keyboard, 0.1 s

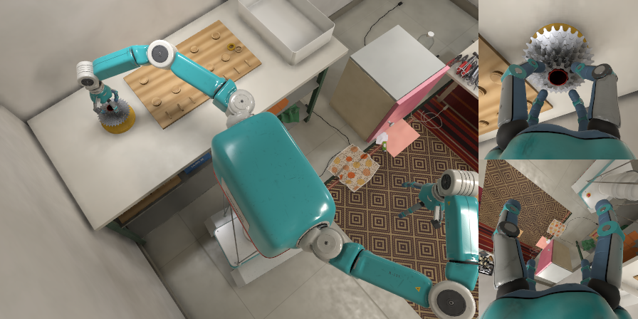R 551 1050 268, 0 100 0, -49 0 87, 126, tips 0 -73 123, 72 0 123, 0 72 123, -72 0 123. L -557 1216 733, 0 100 0, -61 0 -79, 56, tips 0 34 123, 35 0 123, 0 -35 123, -35 0 123. Base. Camera 1332, -1 93 37, 100 1 0

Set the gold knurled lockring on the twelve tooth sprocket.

L> d11 r4 w8 x7 thumb 0 -1 0 index -2 0 0 middle 0 1 0 ring 2 0 0
